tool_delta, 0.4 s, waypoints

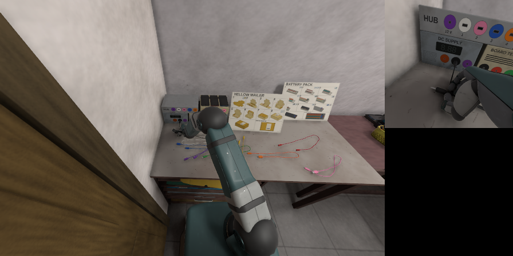R -107 759 639, -49 87 10, 20 0 98, 0, tips 17 38 106, 18 63 107, 6 44 75. Base. Camera 757, 0 74 68, 100 0 0

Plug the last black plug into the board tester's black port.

R500500500500500500499t500501500i500501501m500500500 B500500500
